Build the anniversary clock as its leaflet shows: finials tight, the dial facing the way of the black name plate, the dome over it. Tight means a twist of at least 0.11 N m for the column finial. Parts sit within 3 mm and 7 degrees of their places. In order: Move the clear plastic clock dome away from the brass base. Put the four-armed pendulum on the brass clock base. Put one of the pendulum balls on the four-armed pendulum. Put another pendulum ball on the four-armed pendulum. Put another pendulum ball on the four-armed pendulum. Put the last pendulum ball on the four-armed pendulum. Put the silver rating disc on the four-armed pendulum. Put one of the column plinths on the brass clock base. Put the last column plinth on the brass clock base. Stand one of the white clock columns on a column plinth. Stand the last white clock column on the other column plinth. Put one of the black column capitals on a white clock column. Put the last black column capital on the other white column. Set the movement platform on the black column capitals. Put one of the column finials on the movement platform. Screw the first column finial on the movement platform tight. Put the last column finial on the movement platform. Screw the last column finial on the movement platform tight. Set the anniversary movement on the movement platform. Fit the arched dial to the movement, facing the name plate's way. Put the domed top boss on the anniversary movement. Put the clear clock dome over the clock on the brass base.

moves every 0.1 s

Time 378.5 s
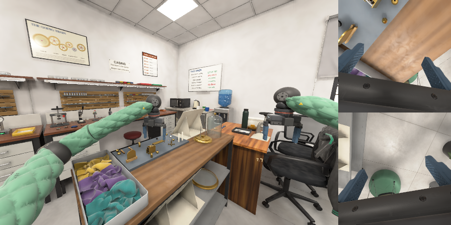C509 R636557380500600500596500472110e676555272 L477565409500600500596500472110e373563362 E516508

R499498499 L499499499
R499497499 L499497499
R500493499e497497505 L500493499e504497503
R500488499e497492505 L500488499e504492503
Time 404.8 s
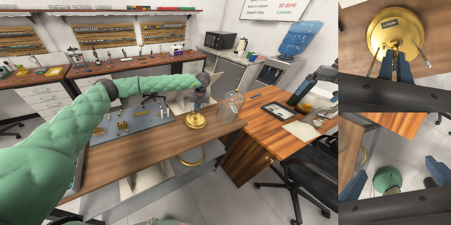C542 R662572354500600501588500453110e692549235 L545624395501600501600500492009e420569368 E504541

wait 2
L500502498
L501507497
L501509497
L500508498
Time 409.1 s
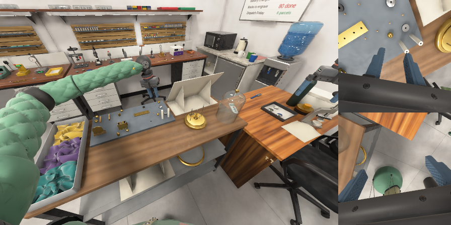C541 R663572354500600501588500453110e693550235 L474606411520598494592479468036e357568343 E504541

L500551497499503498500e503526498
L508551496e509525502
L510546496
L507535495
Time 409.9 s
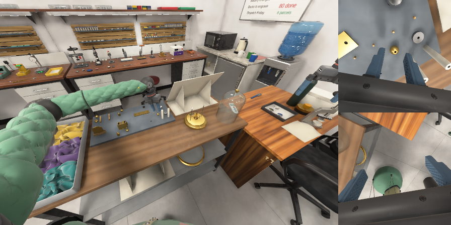C541 R663572354500600501588500453110e692549235 L477636409522597492591476465036e359580342 E504541

hold
L501507498500500500494
L503516498
L503519497
L502514498
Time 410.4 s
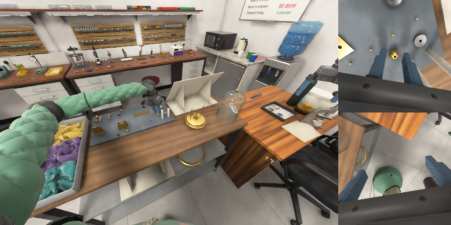C541 R663572354500600501588500453110e692549235 L478642409522597491591476465030e360583343 E504541

L501507498
hold
hold
L499499499500500499481
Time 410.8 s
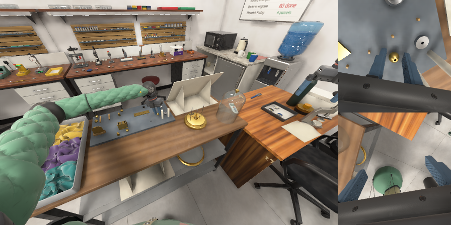C541 R663572354500600501588500453110e692549235 L478644409522597492591476465030e361584342 E504541

hold
hold
hold
L499497499
L499493499500500500492
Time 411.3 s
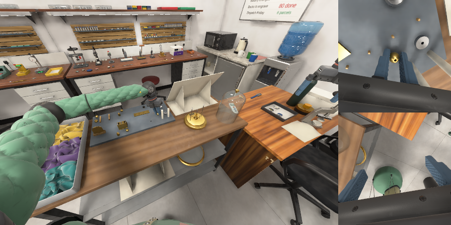C541 R663572354500600501588500453110e692549235 L478644409523597491590475465019e360584342 E504541

L499487499
L499477499
L499469499
L499468499
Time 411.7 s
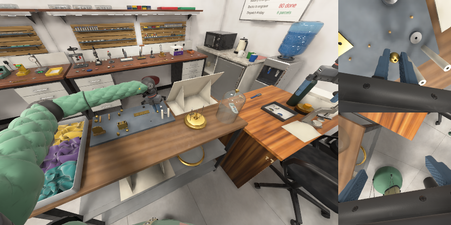C541 R663572354500600501588500453110e692549235 L478636408523597491590476465019e360581343 E504541

L499473499
L499485499
hold
hold
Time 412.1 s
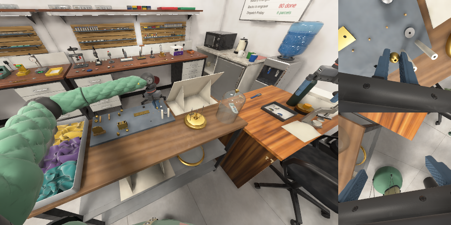C541 R663572354500600501588500453110e692549235 L478629409523597491590476465019e359578343 E504541

L500487499
L502474497
L507461493
L514457487e511482511
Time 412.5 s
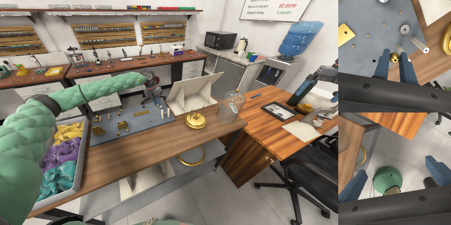C542 R663572354500600501588500453110e692549235 L480620407523597491590475465019e360575344 E504541

L524460481
L532470474
L538482471500500500500
L541491470
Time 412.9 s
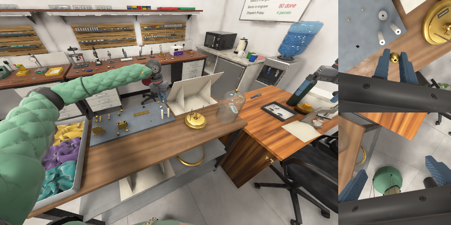C541 R663572354500600501588500453110e692549235 L492607398523597492591476465019e366569349 E504541

L544496473
L546497478
L549496487
L552496495e550499523
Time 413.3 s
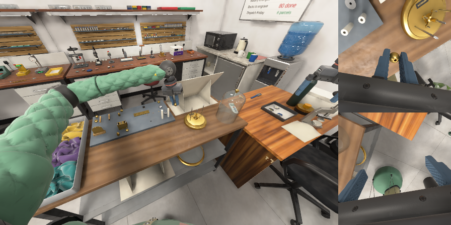C541 R663572354500600501588500453110e692549235 L509607389523597492591476465019e380570356 E504541

L551497505e553497522
L549498512
L547500518
L545505522
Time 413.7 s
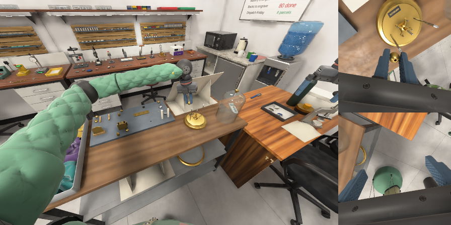C541 R662572354500600501588500453110e692549235 L533607393522597491591476465019e399569364 E504541

L540516521
L534528518
L522538512
L511542507
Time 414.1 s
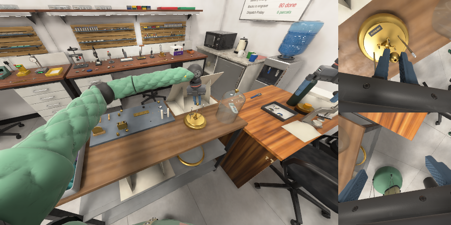C542 R662572354500600501588500453110e691549235 L548617401522597491590476465019e414574367 E504541

L503535503
L500523500
L499509499
hold
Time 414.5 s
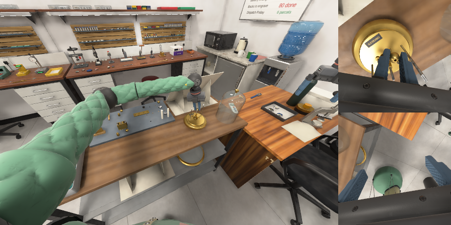C542 R662572354500600501588500453110e692549235 L549628402523597492590476465019e416579366 E504541

hold
hold
hold
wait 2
L498500496
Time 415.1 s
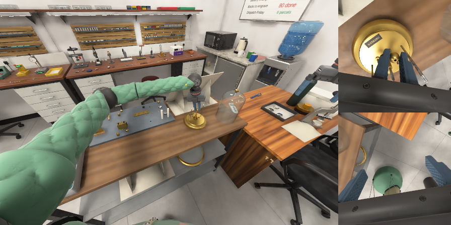C542 R662572354500600501588500453110e692549235 L549629402523597492590476465019e416579366 E504541

L497502494
L497504494
L497504496
L498503498
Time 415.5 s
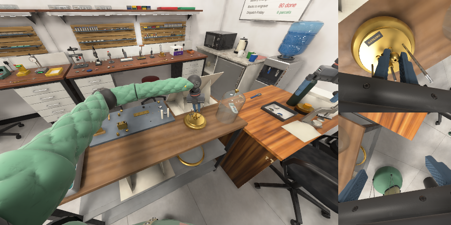C541 R662572354500600501588500453110e692549235 L548630400523597492590476465019e415580366 E504541

L499503499
L499503499
L499504499
L499505499
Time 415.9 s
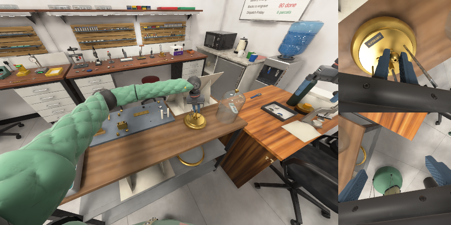C542 R662572354500600501588500453110e692549235 L548633400523597492590476465019e415581365 E504541

L499506499
L499505499
L499503499
hold
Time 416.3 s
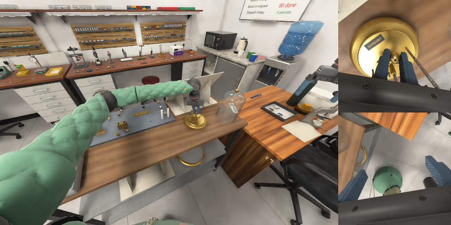C541 R662572354500600501588500453110e692549235 L548635400523597492590476465019e415583365 E504541

L499499499
hold
hold
L499498499500500500514
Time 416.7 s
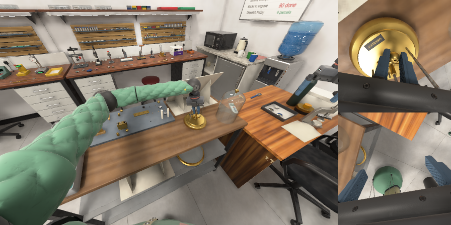C541 R662572354500600501588500453110e692549235 L548636400523597492590476465019e415583365 E504541

L499498499500500500512
hold
hold
L499497499
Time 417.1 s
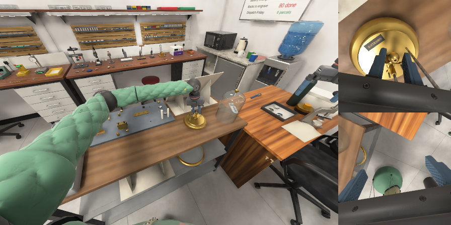C541 R662572354500600501588500453110e692549235 L548636400523597492590476465031e415583365 E504541

L499489499
L499477499
L498461499
L494453497501499501500
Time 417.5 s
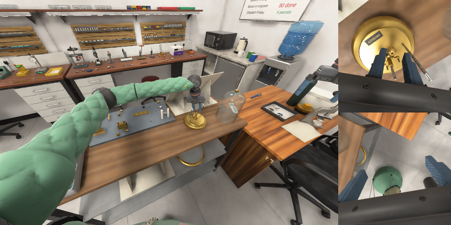C542 R662572354500600501588500453110e692549235 L548627400523597492590476465031e415579366 E504541

L483452494501498503500
L470459491501498504500
L458472488502497505500
L449485485502496506506
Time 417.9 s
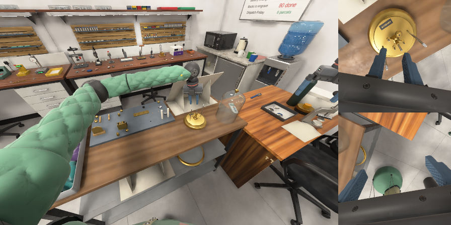C541 R662572354500600501588500453110e691549235 L537611397518598495593481468031e405569366 E504541

L445496484501497507500
L445502484501497507500
L446507484501497506500
L445509483501497506500
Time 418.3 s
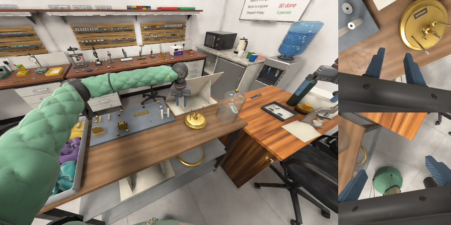C541 R662572354500600501588500453110e692549235 L515611391509600498595490472037e388566360 E504541

L446510484501497506500
L445510484501496506500
L447510484501497506500
L446510484501497507500e464498480
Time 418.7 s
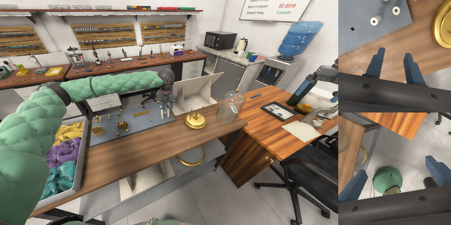C541 R662572354500600501588500453110e692549235 L493616385501600500597499476037e370566352 E504541

L445510483501497507500e466497479
L447509484501497506500e465498477
L447509484501497506500e465501475
L445509484501496506500e468499474
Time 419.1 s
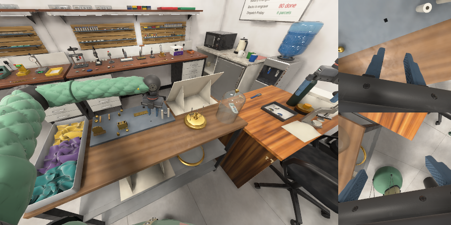C541 R663572354500600501588500453110e692549235 L471620379492600502598508481037e354564342 E504541

L446510483501496506500
L446510483501497506500
L447512484500497506500
L448514485500497506500
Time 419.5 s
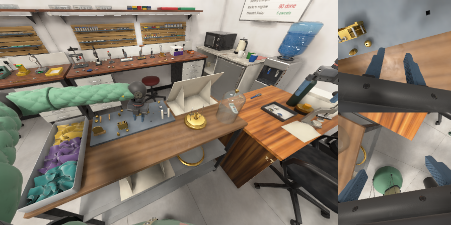C541 R663572355500600501588500453110e693550235 L449625373484599503598516486037e339564328 E504541

L452520487500497506500
L459523489501497506500
L474522494
L487517497500499502500
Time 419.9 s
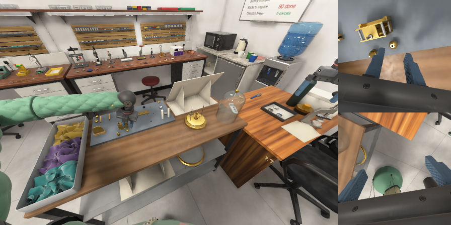C541 R663572355500600501588500453110e693550236 L433634369477597503597523490037e330566318 E504541

L496509499
hold
hold
hold
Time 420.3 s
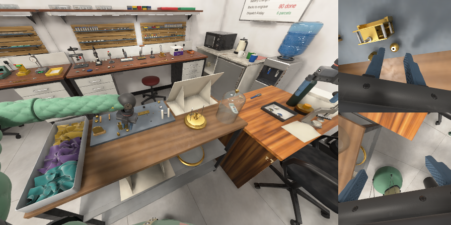C541 R663572355500600501588500453110e693550235 L432637368476597503596524490037e330567317 E504541

L496508500500500500496e502500503
L494517500
L494519500
L495514499500500500506
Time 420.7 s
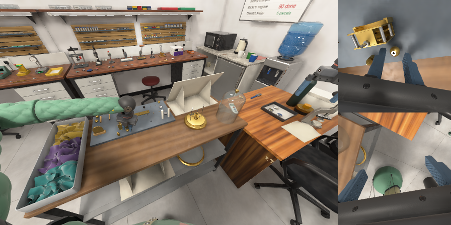C541 R663572355500600501588500453110e693550235 L431641369476597502596524490033e330568317 E504541

L497507500501500500514
hold
hold
L500500499500500499473
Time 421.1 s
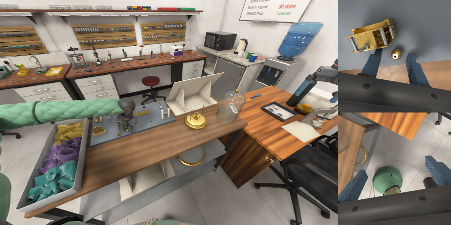C541 R663572355500600501588500453110e693550236 L430644369475597503596525490046e330569317 E504541

hold
hold
L500501499
hold
